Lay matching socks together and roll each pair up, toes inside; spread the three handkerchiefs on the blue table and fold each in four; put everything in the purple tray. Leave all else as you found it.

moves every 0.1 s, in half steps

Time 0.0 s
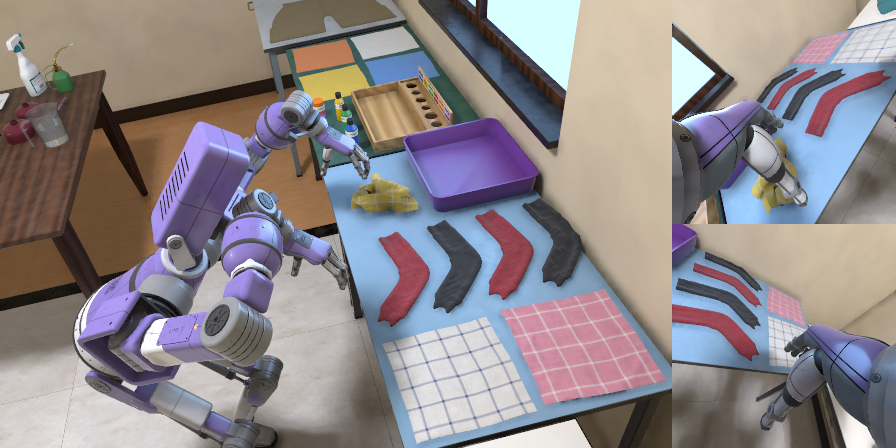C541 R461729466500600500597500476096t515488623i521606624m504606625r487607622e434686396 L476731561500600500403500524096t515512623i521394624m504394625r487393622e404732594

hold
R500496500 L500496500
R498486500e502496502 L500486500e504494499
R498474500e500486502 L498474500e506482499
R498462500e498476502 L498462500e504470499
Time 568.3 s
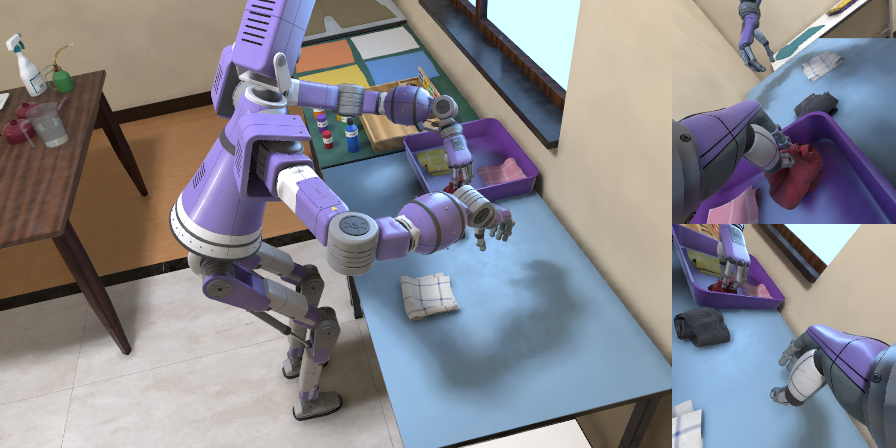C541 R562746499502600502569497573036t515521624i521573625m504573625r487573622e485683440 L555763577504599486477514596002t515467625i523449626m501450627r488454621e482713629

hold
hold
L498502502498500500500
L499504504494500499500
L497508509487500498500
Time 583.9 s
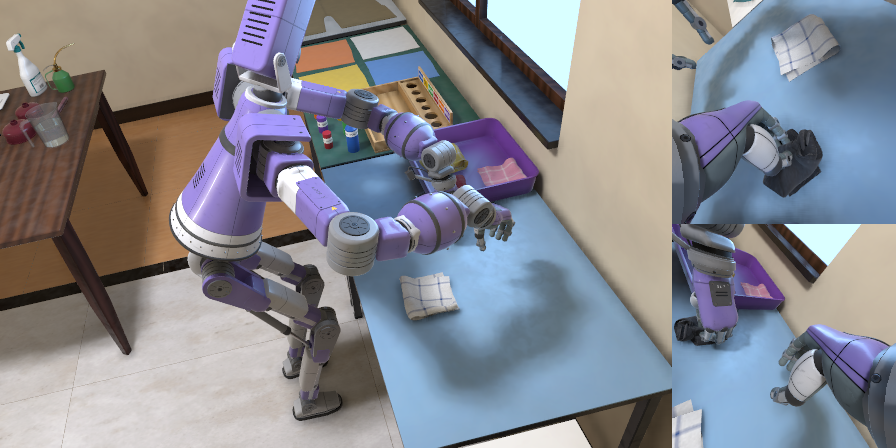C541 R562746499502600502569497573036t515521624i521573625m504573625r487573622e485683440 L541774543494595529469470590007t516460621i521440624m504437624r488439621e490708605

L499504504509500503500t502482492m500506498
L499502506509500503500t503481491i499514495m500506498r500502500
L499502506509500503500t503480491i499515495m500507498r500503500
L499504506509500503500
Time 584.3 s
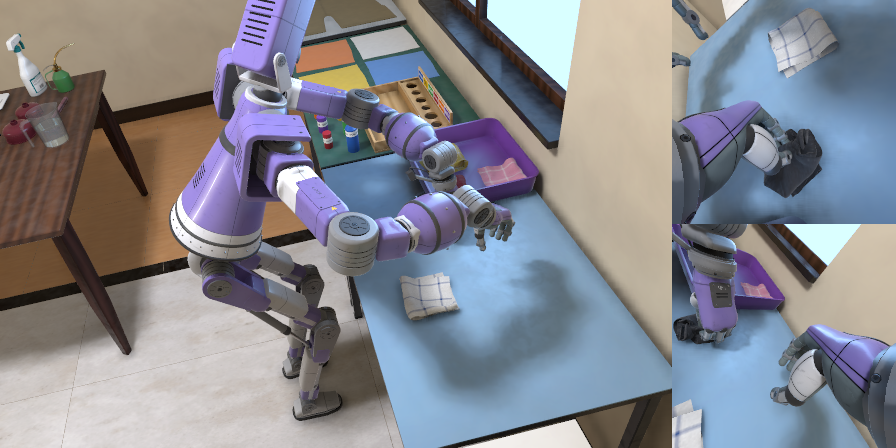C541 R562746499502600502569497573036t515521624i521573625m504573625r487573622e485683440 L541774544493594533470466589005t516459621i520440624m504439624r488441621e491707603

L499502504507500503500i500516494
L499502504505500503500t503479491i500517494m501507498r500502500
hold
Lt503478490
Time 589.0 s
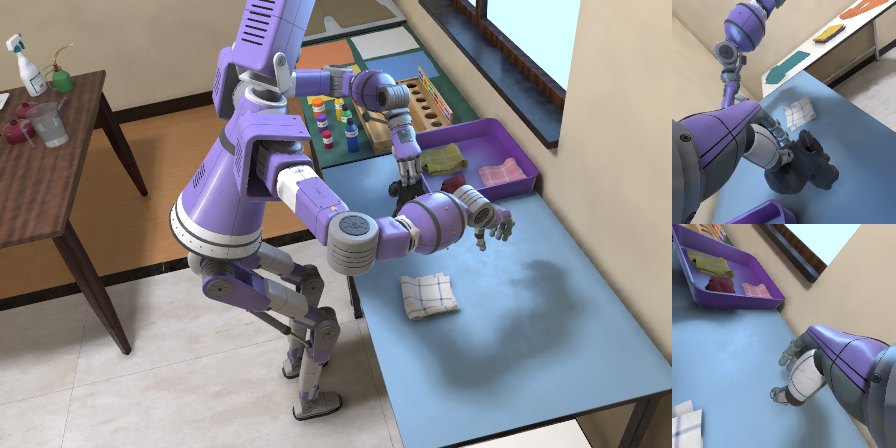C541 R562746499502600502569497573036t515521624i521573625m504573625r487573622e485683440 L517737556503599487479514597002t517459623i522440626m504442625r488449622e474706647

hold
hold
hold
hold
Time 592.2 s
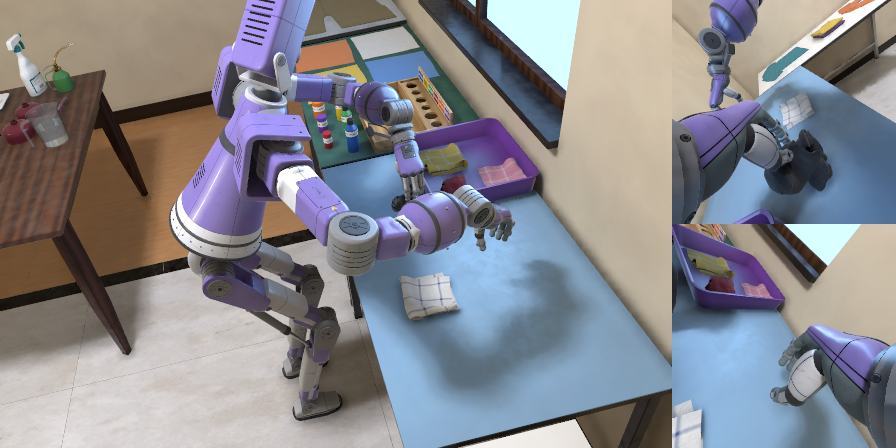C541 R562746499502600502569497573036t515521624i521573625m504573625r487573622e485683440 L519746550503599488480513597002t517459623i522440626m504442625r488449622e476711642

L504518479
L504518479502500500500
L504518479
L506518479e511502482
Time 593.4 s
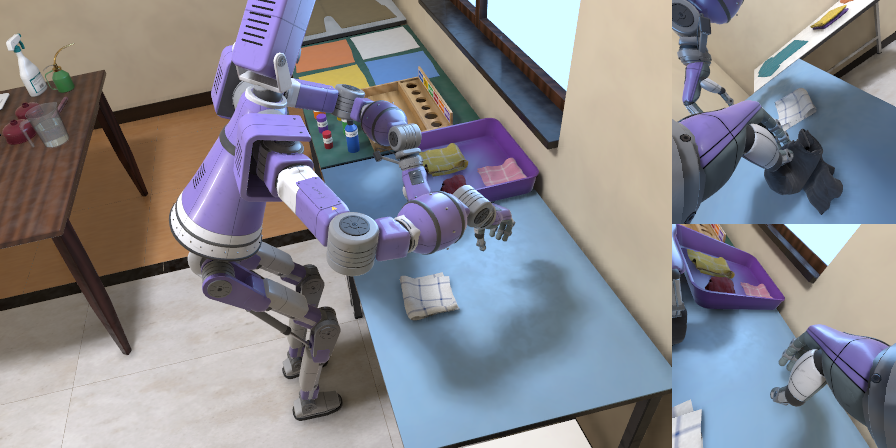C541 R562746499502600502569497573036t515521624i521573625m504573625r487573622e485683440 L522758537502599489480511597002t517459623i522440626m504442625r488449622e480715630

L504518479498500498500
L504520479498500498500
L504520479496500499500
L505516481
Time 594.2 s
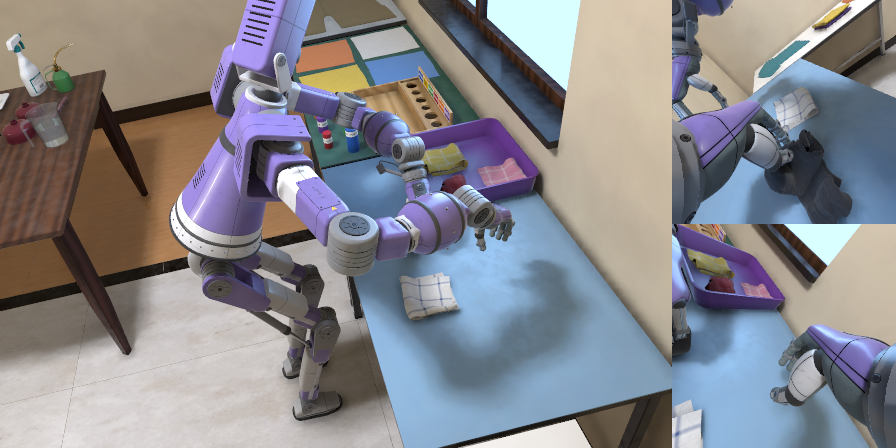C541 R562746499502600502569497573036t515521624i521573625m504573625r487573622e485683440 L523763531503599487480514597002t517459623i522440626m504442625r488449622e481719624

hold
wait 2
L498500502496500499500
L499500506494498499500
L496502513489498498500
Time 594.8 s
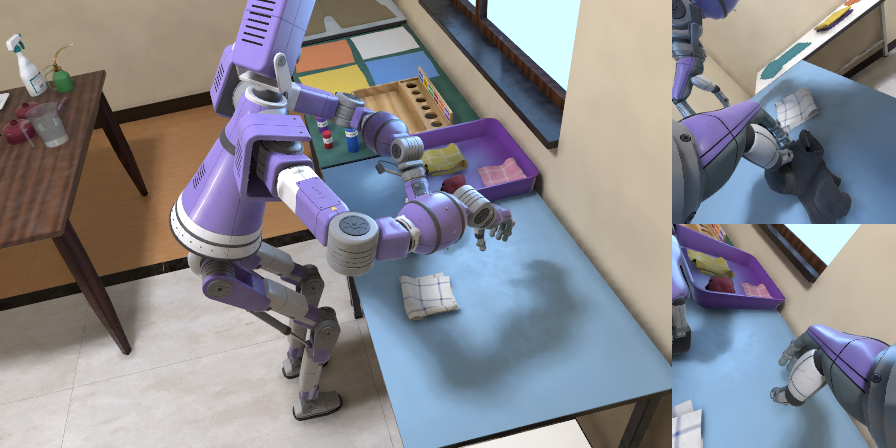C541 R562746499502600502569497573036t515521624i521573625m504573625r487573622e485683440 L523763532504599484479517596002t517459623i522440626m504442625r488449622e480720625

L495500517485496497500
L494502521481496497500
L495500519481496497500
L495504519481496495500
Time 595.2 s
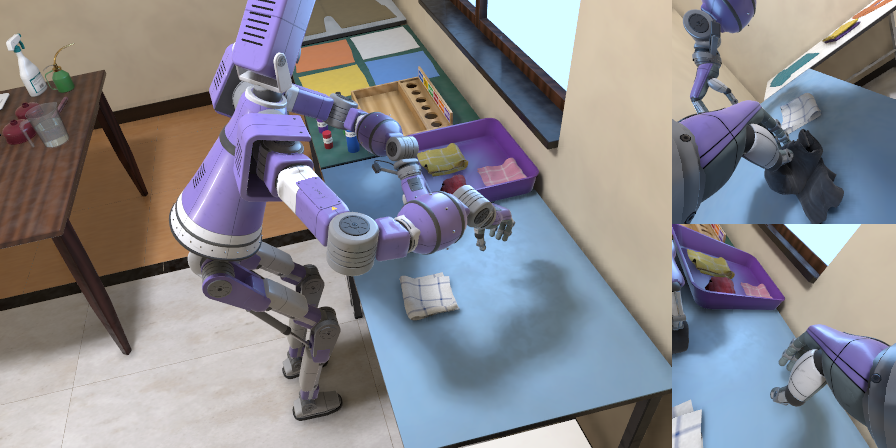C541 R562746499502600502569497573036t515521624i521573625m504573625r487573622e485683440 L522763535507596471478529593002t517458623i523440626m504442625r488449622e474724631

L493504518481496495500
L493506519481498495500
L493508519481498495500
L493510519483498497500
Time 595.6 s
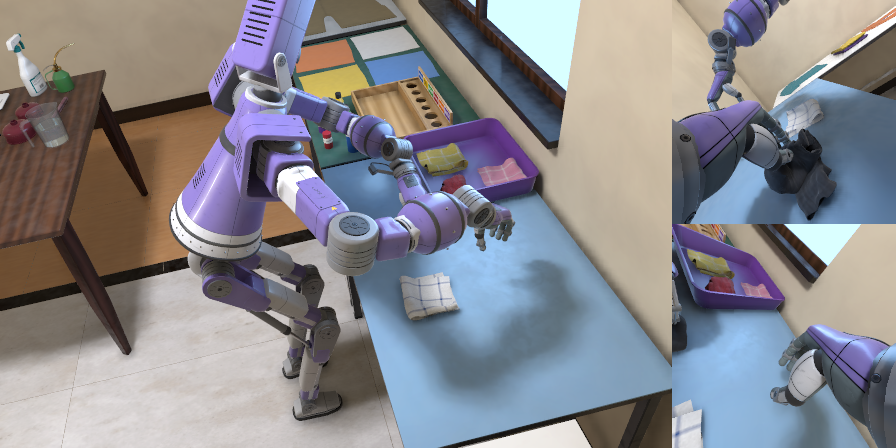C541 R562746499502600502569497573036t515521624i521573625m504573625r487573622e485683440 L521764538511591460477541588002t517458623i523440626m504442625r488449622e466728636

L493510518483496497500e469516518
L495510517483496497500
L495512515485498497500
L495512515487498496500
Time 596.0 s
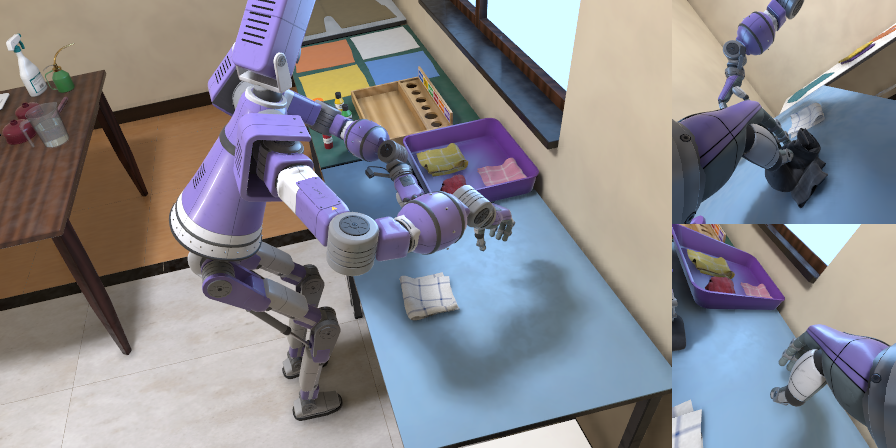C541 R562746499502600502569497573036t515521624i521573625m504573625r487573622e485683440 L520767542514585450476552582002t517458623i523440626m504442625r488449622e460732639

L495512515487498496500
L494514513489498496500
L494514513491498497500
L495510509491498497500
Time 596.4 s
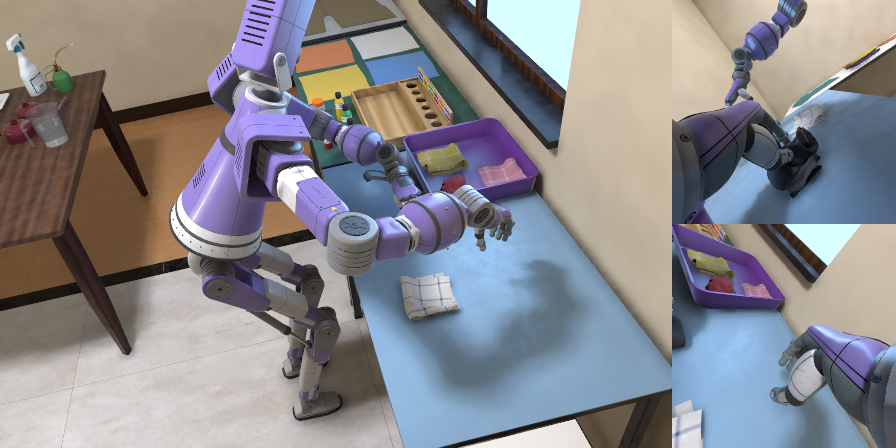C541 R562746499502600502569497573036t515521624i521573625m504573625r487573622e485683440 L519769544517581444477559577002t517458623i523440626m504442625r488449622e453736639

L497506507
hold
hold
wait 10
L500502500
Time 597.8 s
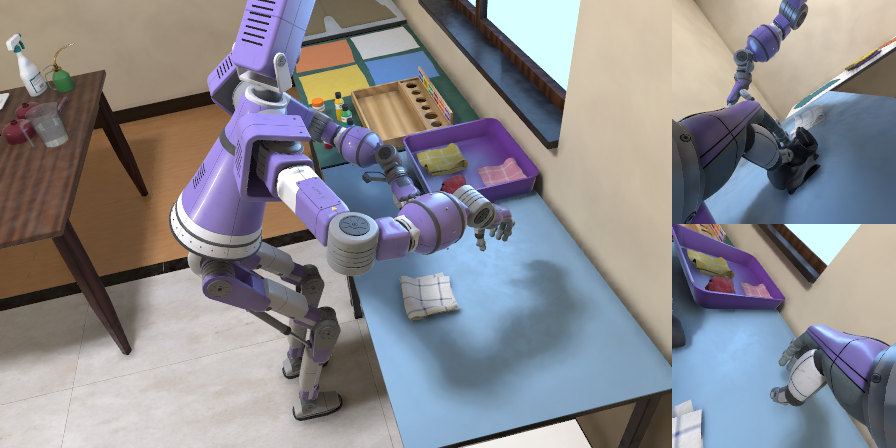C541 R562746499502600502569497573036t515521624i521573625m504573625r487573622e485683440 L518769545518580443477560576002t517458623i523440626m504442625r488449622e451738639

hold
hold
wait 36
L500502502502500500500
L498502502504500501500t502476488i497521492m500509496
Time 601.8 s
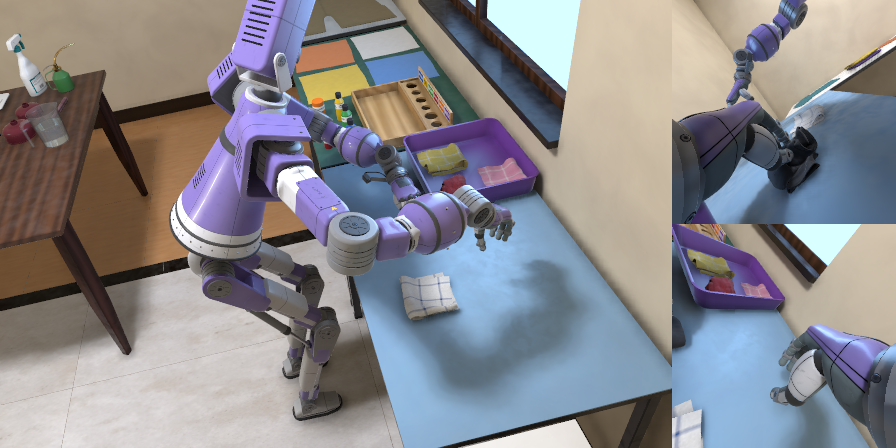C541 R562746499502600502569497573036t515521624i521573625m504573625r487573622e485683440 L518770545518580443477559577002t517458623i523440626m504442625r488449622e451738639

L498504502506500501500t502475488
L498504502507500503500t502475487i498522491
L501504504507500503500t503474487m501509496
L501504504507500503500
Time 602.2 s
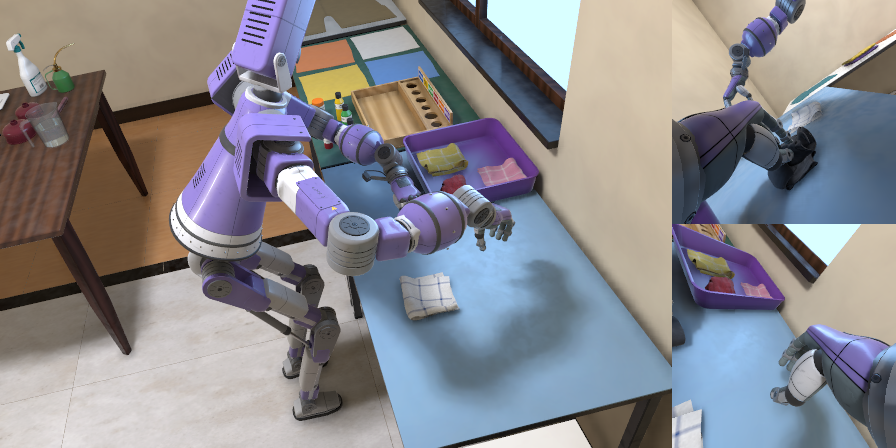C541 R562746499502600502569497573036t515521624i521573625m504573625r487573622e485683440 L518771546516583447476556580000t518458623i526442626m504443625r488449622e453736640

L498502502511502502500t500481492i495517493m501507497r500499500
L498500502515502503500t498496498i494508497m500502499r500495500e529470513
L500498500519500505500t498507501i496500499m500497500r500493499
L500498502519500507500t499507501i497500499m500498500
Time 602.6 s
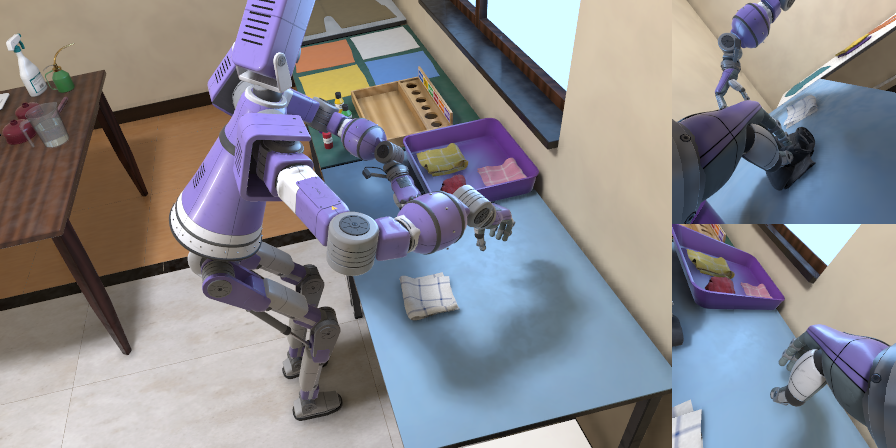C541 R562746499502600502569497573036t515521624i521573625m504573625r487573622e485683440 L518771546513589456475546585005t515462623i522442626m504442625r488444621e458731642

L498498500518500507500t499510501i498495499m500494500r500493500
L500498500517500505500i498496499m500496500r500496500
L500500500519500505500t500507500i498492499m500493500r500493500
L500498502519500505500t500502500i500496500m500497500r500497500
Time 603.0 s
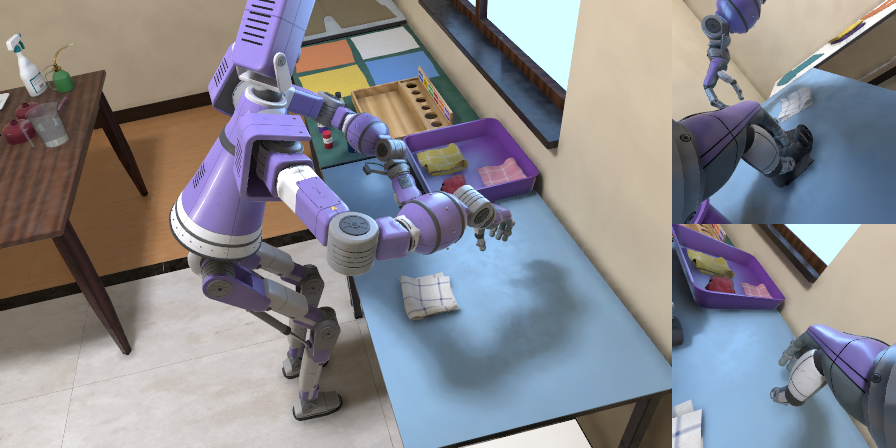C541 R562746499502600502569497573036t515521624i521573625m504573625r487573622e485683440 L518771547510594466473535590017t515470624i520438625m504437625r488438621e463727642

L500496500521500506500t500503500i501495500m500496500r500494500
L500496500521500506500t500503501i501497501m500497501
L500496502521500506500t500504500i500497500m500496500r500495500
L500496502523500506500
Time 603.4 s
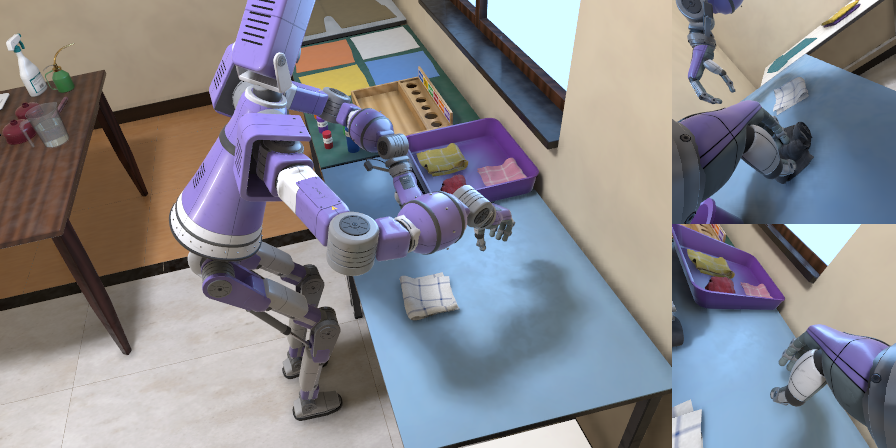C541 R562746499502600502569497573036t515521624i521573625m504573625r487573622e485683440 L518770548506598481472520594026t515473625i521432625m504433625r488432621e468723641

L498496502523500506500t500504500i500497500m500496500r500496500
L500494500521500506500m500498500r500498500
L500488498517500505500t500504500i500497500m500497500r500497500
L501482496511500502500i500498500m500498500
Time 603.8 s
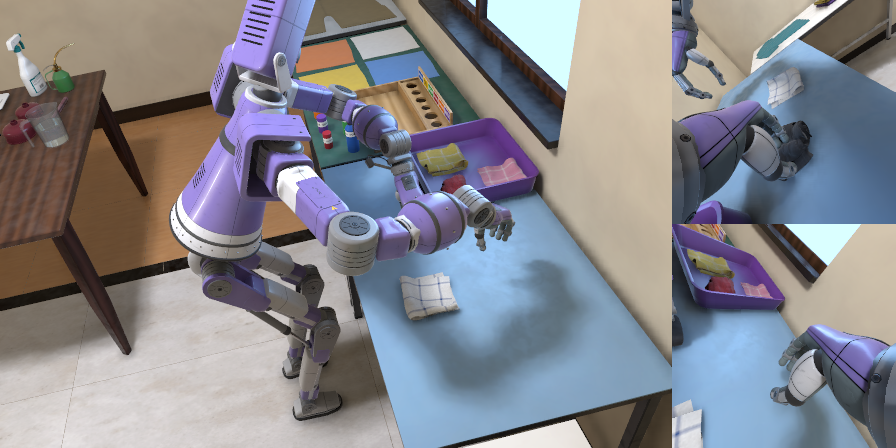C541 R562746499502600502569497573036t515521624i521573625m504573625r487573622e485683440 L517768548501600497471503596034t514478624i521429625m504429625r488428621e474719637

L501476496506500501500t500503500i500497500m500497500r500497500
L501474496505500503500e517478495
L501472496505500503500t501503500i500497500m500497500r500497500
L501474492507500503500
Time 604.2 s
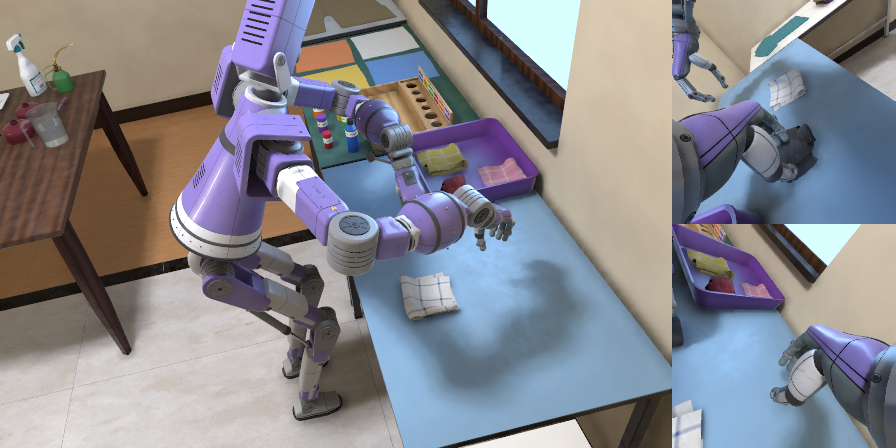C541 R562746499502600502569497573036t515521624i521573625m504573625r487573622e485683440 L518763548500600500471499596040t515481624i521426625m504426625r488425621e477715636

L505480483511502502500t500502500i500498500m500498500r500498500
L507482472515500503500t500502500i500498500m500498500r500498500
L509486468517500505500t500502500m500498500r500498500
L509486468517500505500
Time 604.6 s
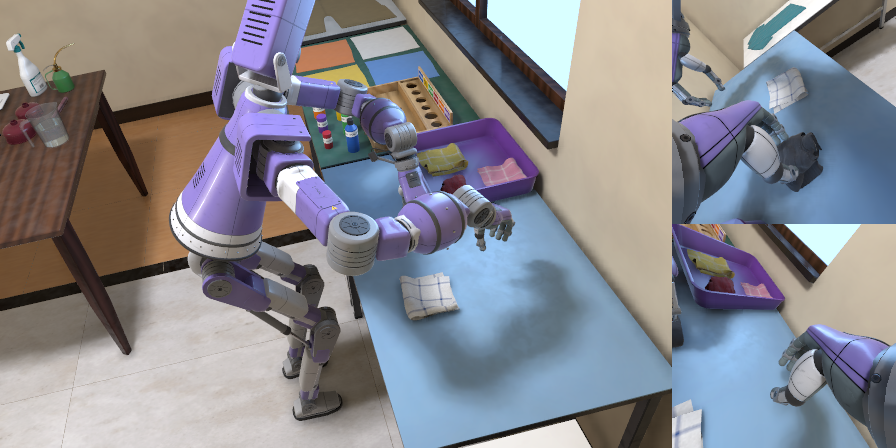C541 R562746499502600502569497573036t515521624i521573625m504573625r487573622e485683440 L519760543497599511471489595044t515483624i521424625m504423625r487423621e483711629

L506490479513500504500
hold
hold
hold
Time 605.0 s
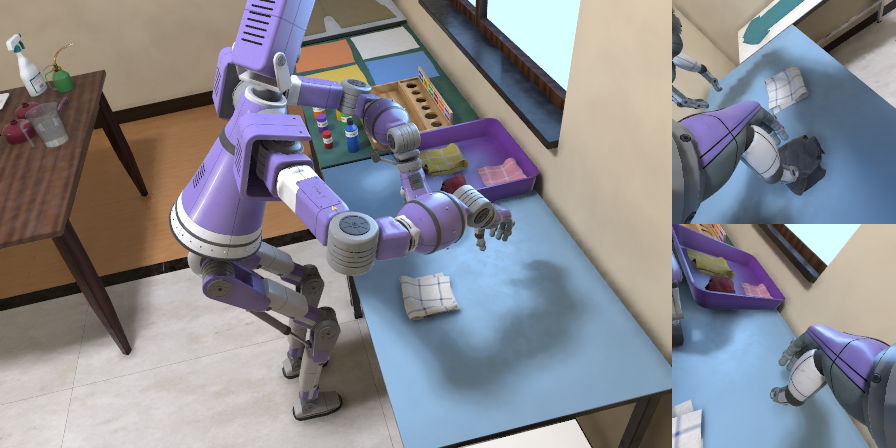C541 R562746499502600502569497573036t515521624i521573625m504573625r487573622e485683440 L519759541495599515471484595045t515483624i521423625m504423625r487422621e486709624

hold
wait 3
L501502496
L502504489502502500500t500501500i500499500m500499500r500499500
L504508479506504499500
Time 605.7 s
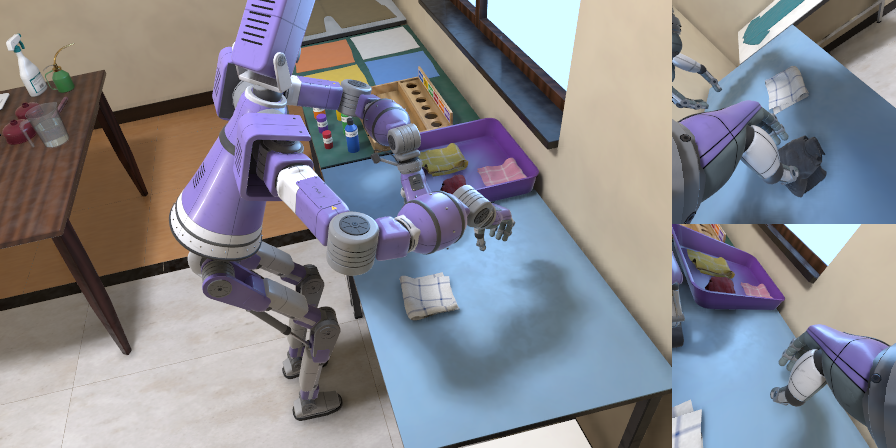C541 R562746499502600502569497573036t515521624i521573625m504573625r487573622e485683440 L520759540496599515472484595045t515483624i521423625m504423625r487422621e486709623

L505510473510504500500
L505514473510504500500i500499500
L504514477510502500500t500501500m500499500r500499500
L503518481510502498500
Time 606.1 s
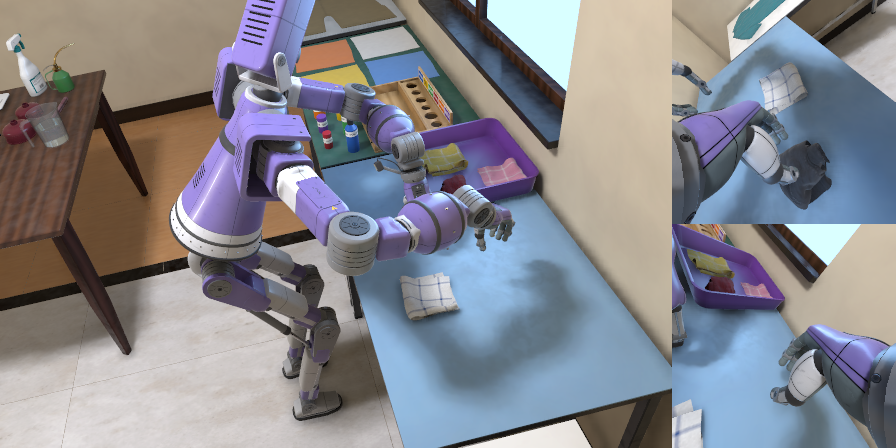C541 R562746499502600502569497573036t515521624i521573625m504573625r487573622e485683440 L521762535496597522474477594047t515484624i521422625m504422625r487422621e489708615

L502518487510504498500
L501524494508502501500
L501526496506500501500
L500530498504500501500
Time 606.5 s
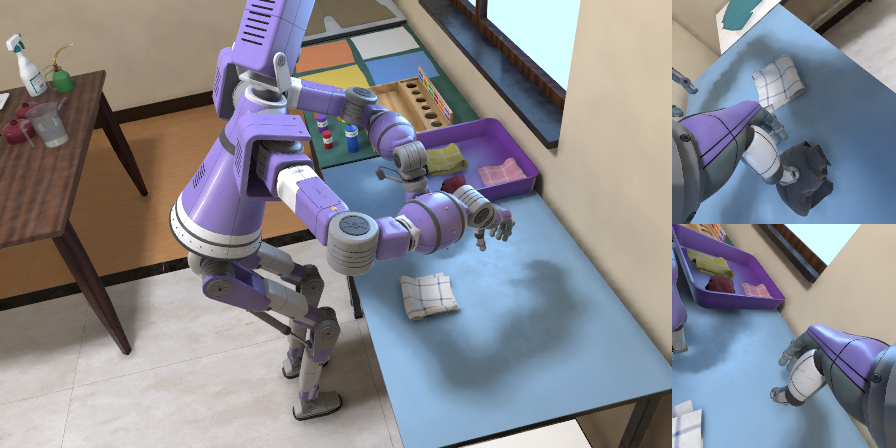C541 R562746499502600502569497573036t515521624i521573625m504573625r487573622e485683440 L521766533496596528475472593048t515485624i521422625m504421625r487421621e489709610

L500528500t500499500i500501500m500502500r500502500
L500528500t500495500i500502500m500501500
L500524500t500498500m500502500
L500518500498500498500t500496500r500505500
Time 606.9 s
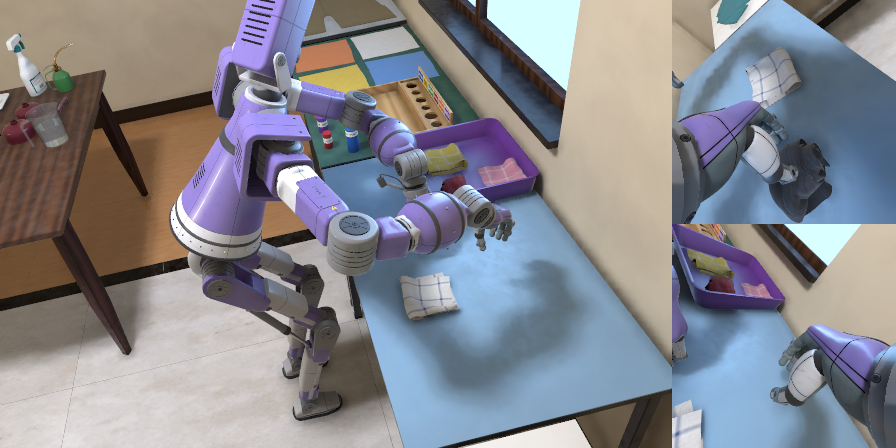C541 R562746499502600502569497573036t515521624i521573625m504573625r487573622e485683440 L521772533496596529476471592044t515482624i521424625m504422625r487423621e488712609

L498512502t500501500r500501500
L498508502m500501500
Lt500501500
hold
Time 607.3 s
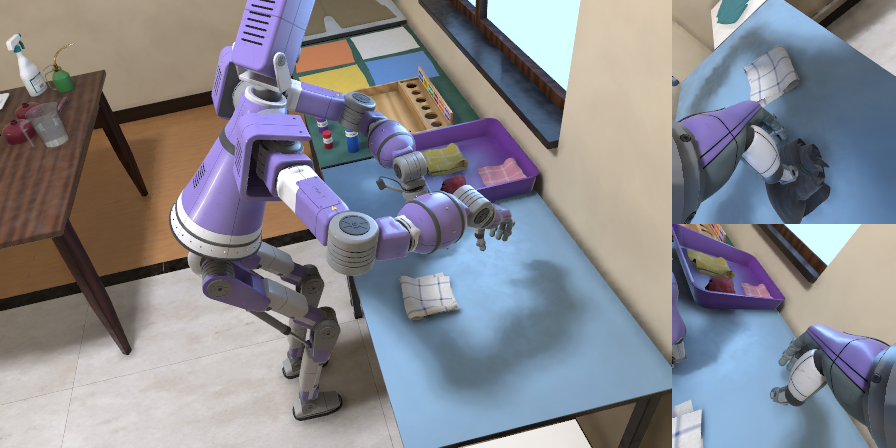C541 R562746499502600502569497573036t515521624i521573625m504573625r487573622e485683440 L521774534496596528476472593044t515483624i521424625m504424625r487424621e487713609

hold
L500500502502500502500t500498500r500504500
L501500504506500501500t501492499i500504500m500502500r500505500
L501502504506500501500t500495500m500504500r500503500
L499502504506500501500i500501500m500501500r500503500
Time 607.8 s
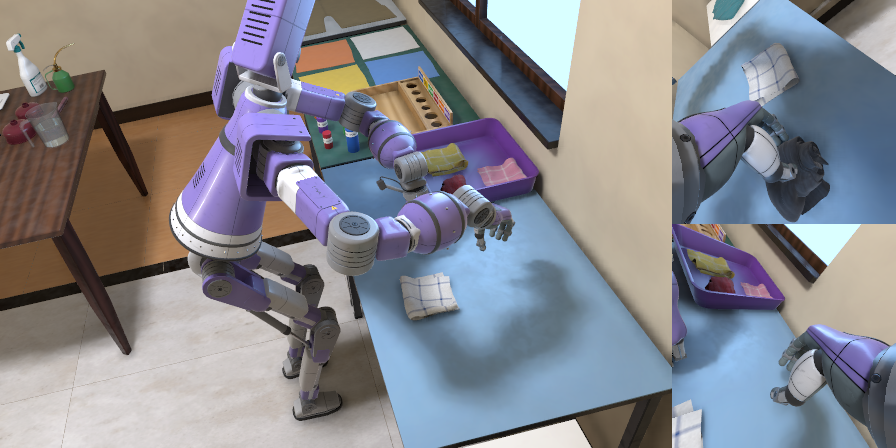C541 R562746499502600502569497573036t515521624i521573625m504573625r487573622e485683440 L521774534496595531476469592037t515479624i521427625m504426625r487428621e488712608

L499502504507500503500t501488498i500506499m500504499r500503500
L499500504509500503500t500497500i500504500m500504500r500504500
L500500502509500503500t500497500r500504500e506488491
L500500502506500501500t499499501i500502501m500506501r500505500
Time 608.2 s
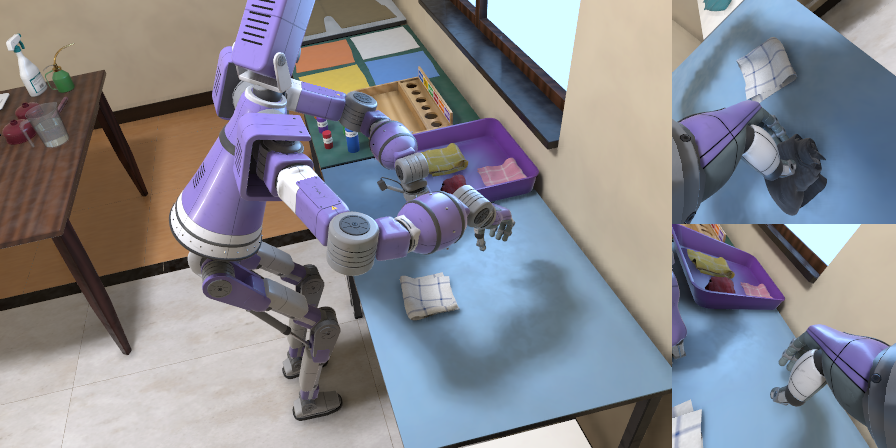C541 R562746499502600502569497573036t515521624i521573625m504573625r487573622e485683440 L520774535494593536476463590029t515474624i521431625m504430625r487432621e489711606

L501500504506500501500i500503500r500505500
L499500504507500503500t500494500i500506500m500507500r500505500
L499500504509500503500m500506500r500505500
L499500504508500501500t500495500i500504500m500506500r500505500
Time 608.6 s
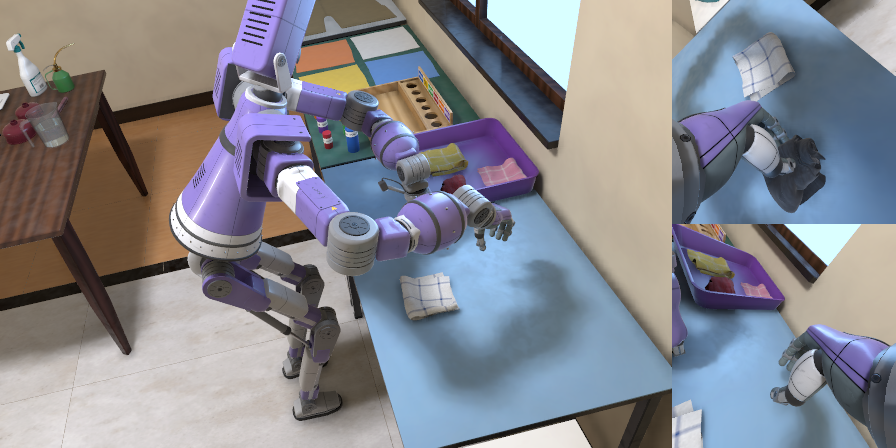C541 R562746499502600502569497573036t515521624i521573625m504573625r487573622e485683440 L520773536493591541477458588019t515470625i521436625m504437626r487438621e490709604

L499500504506500501500t500496500i500505500m500506500r500505500
L499500504507500503500t500495500m500506500r500505500
Lt500494499i500505500m500506499r500505500
Lt500493499i500505500m500507499r500505500
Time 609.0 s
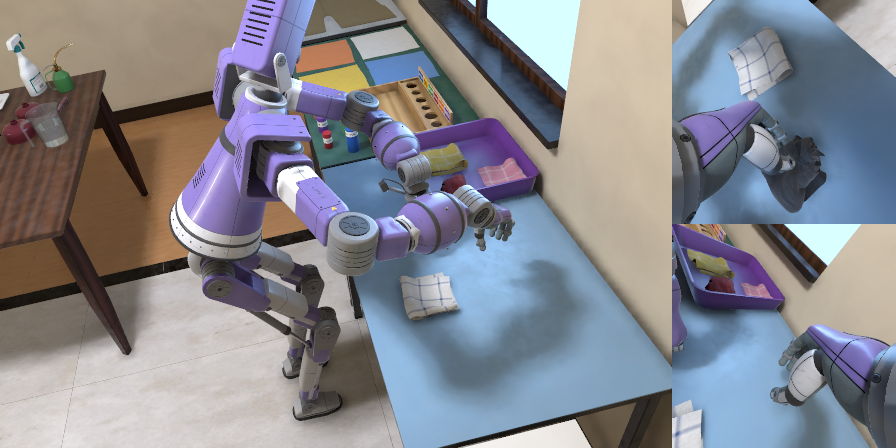C541 R562746499502600502569497573036t515521624i521573625m504573625r487573622e485683440 L520773537492589545477455586013t516469625i521439625m504442626r487443622e490708603

Lt499492499i500505500m500507499r500505500
Lt499497499i500506499r500505500
Li500507499m501507499r500505500
Lt500497499m501507499r500505500
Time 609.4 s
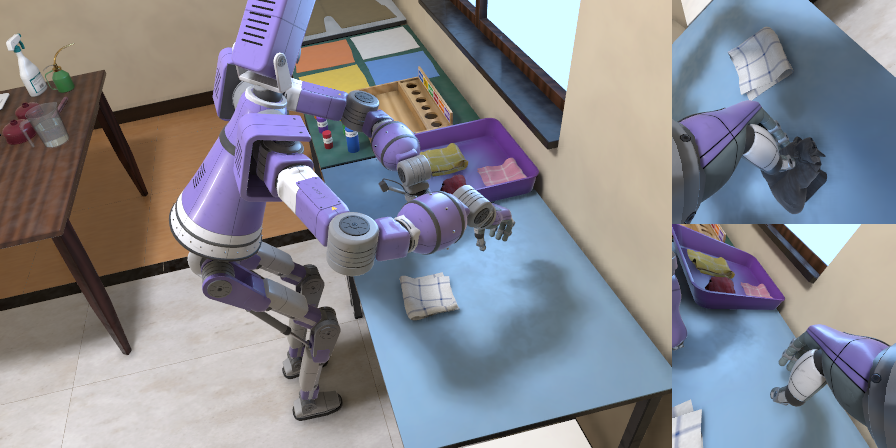C541 R562746499502600502569497573036t515521624i521573625m504573625r487573622e485683440 L520773537492589545478454586009t515470626i521444626m504447626r487450622e490708603

Li500506500m500507499
Li500506499
Li500507498
Lt500482496i499508497m501506497
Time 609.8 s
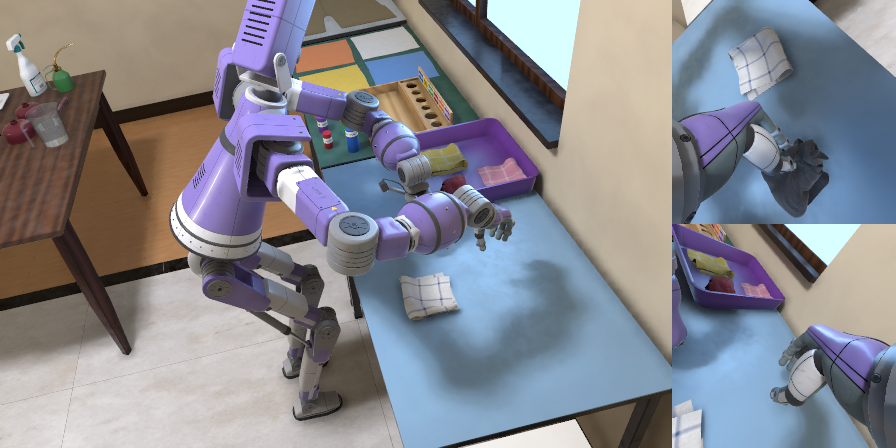C541 R562746499502600502569497573036t515521624i521573625m504573625r487573622e485683440 L520773537492589545478454586007t515473626i521450625m503450627r487453622e490708603

Lt502469490i498512495m502509495
Lt504458483i498517492m502512493
hold
hold
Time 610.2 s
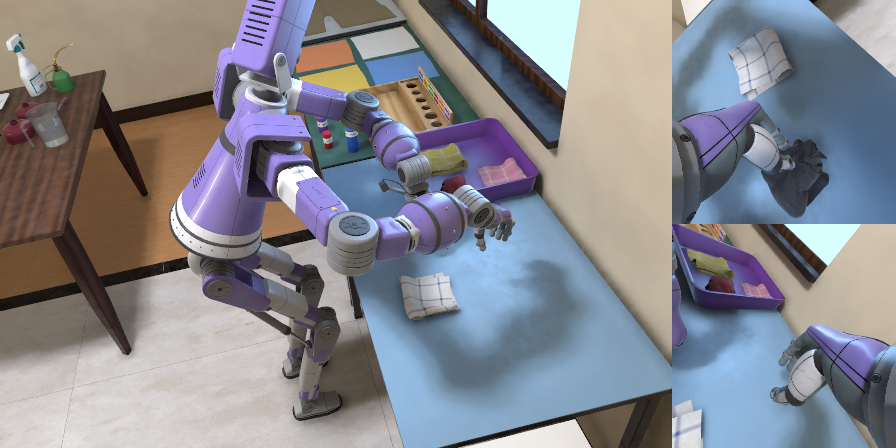C541 R562746499502600502569497573036t515521624i521573625m504573625r487573622e485683440 L520773537492589545478454586005t515470626i520450625m503450627r487453622e490708603

Li499520491
hold
Lt504461483
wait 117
L500500500
L500494502496500499500t504463484
L498486502491500497500t504464485i498519492m503511494
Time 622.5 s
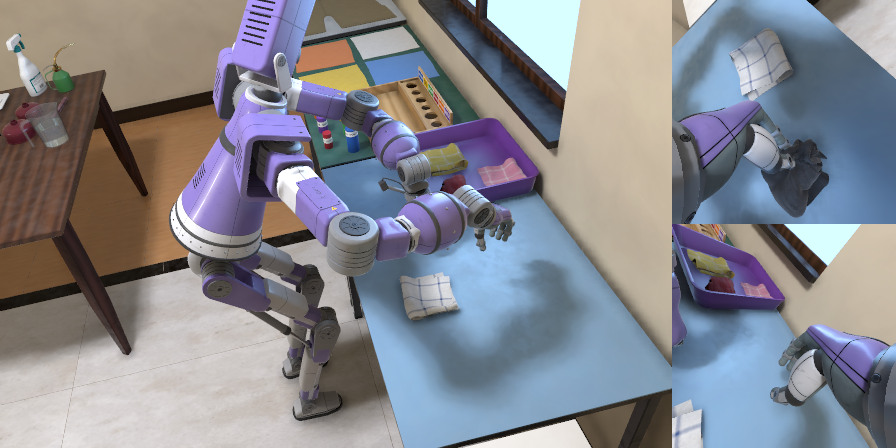C541 R562746499502600502569497573036t515521624i521573625m504573625r487573622e485683440 L520772537492590543477456587004t515469626i521449626m502451627r487453622e490708603

L499474506485500495500
L497462509477500494500t503465486i498518492
L498454513474498492500
L498454513474498492500
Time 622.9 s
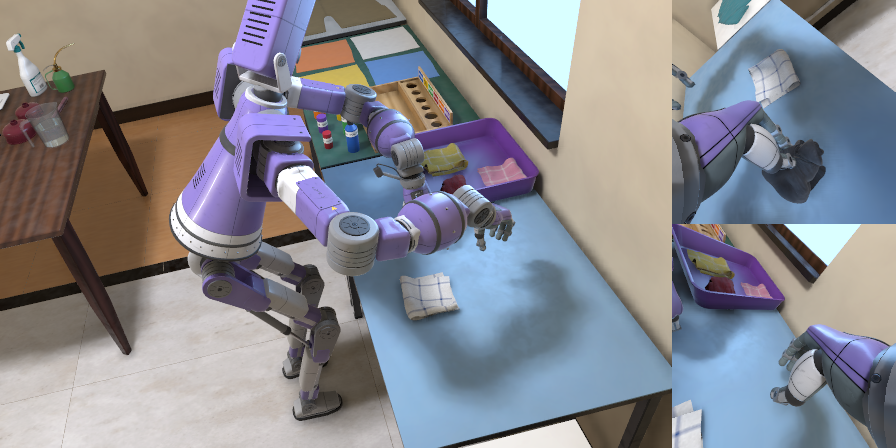C541 R562746499502600502569497573036t515521624i521573625m504573625r487573622e485683440 L520765538497596529475471592004t516469626i522449626m505450627r487453622e489708614

L502454512479496496500
L502454514481492497500
L505454515483492497500e492488544
L505454517481492495500
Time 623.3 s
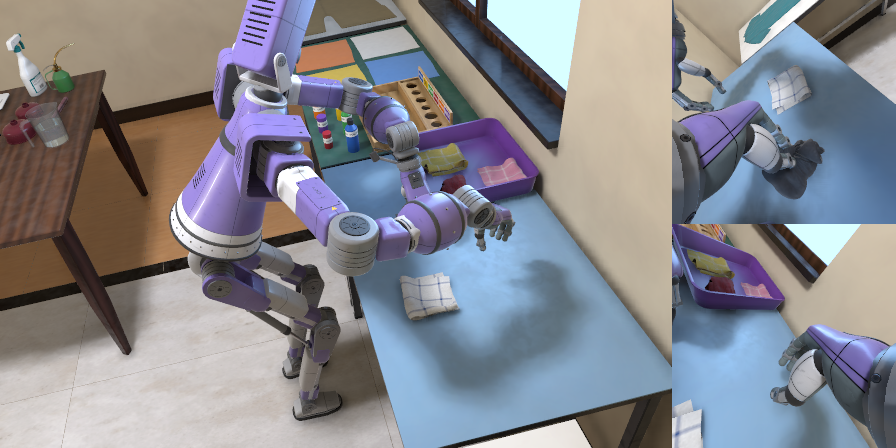C541 R562746499502600502569497573036t515521624i521573625m504573625r487573622e485683440 L521755541499599515470485594004t516468626i522448626m505449627r487453622e487708623

L505454519483492495500
L504458520483492497500t502467487
L506460521483492497500
L506462521485490497500
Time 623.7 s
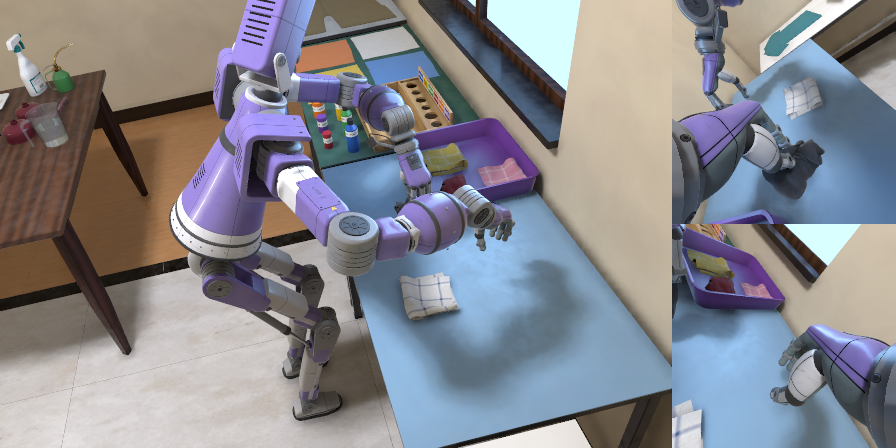C541 R562746499502600502569497573036t515521624i521573625m504573625r487573622e485683440 L522746544502600503464498593004t516468626i522448626m505449628r487453622e484707632

L508464523489486496500
L510464525491484497500
L513464528493484497500
L512464530493484497500
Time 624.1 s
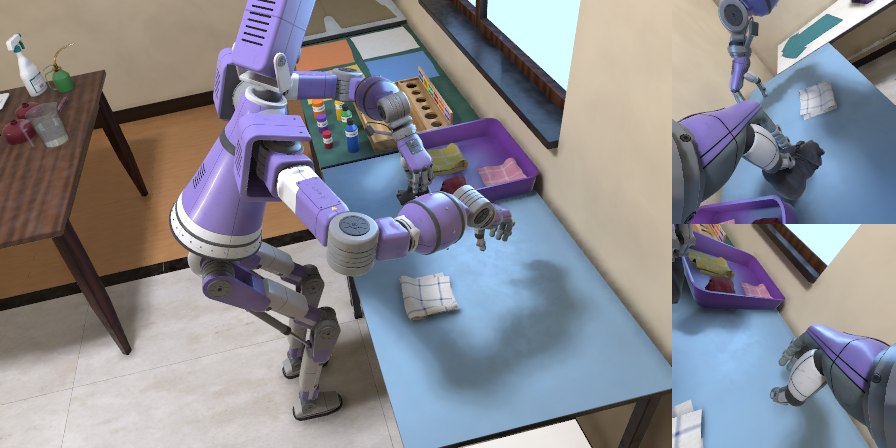C541 R562746499502600502569497573036t515521624i521573625m504573625r487573622e485683440 L524739550504600498454504589004t515468626i522448626m505449628r487453622e481705638

L514464534494482499500
L517466536496482499500
L519468537495484497500
L519470537493484497500
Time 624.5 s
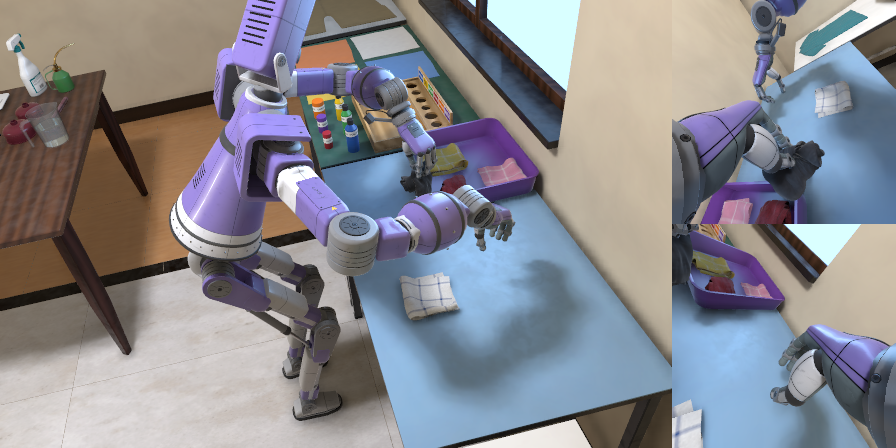C541 R562746499502600502569497573036t515521624i521573625m504573625r487573622e485683440 L527732557506600494444508582004t515468626i522448626m505449628r487453622e478703644

L519474539493482497500
L521478537495482497500
L521484537495482497500e484490525
L520490535495484497500
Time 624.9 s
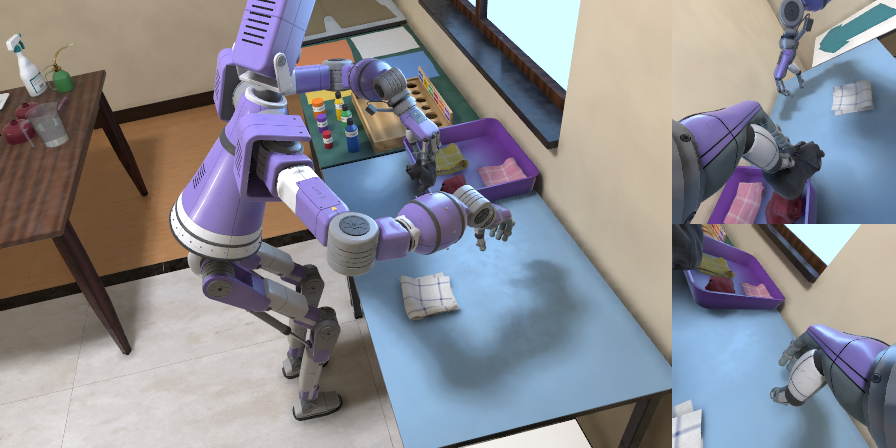C541 R562746499502600502569497573036t515521624i521573625m504573625r487573622e485683440 L531728565509599491434513574004t515468626i522448626m505449628r487453622e475702649

L512496522496490499500
hold
L500500500
hold
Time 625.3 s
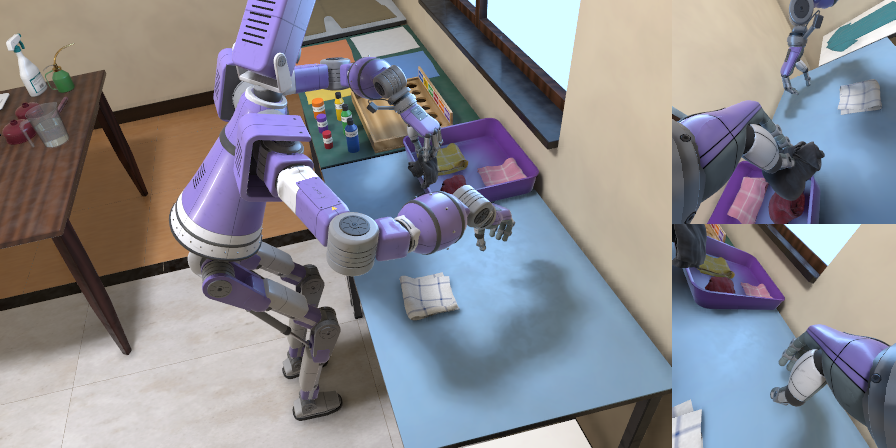C541 R562746499502600502569497573036t515521624i521573625m504573625r487573622e485684440 L532728566510599490432514572004t514468626i522448626m504449628r487453622e473701651

hold
hold
hold
hold
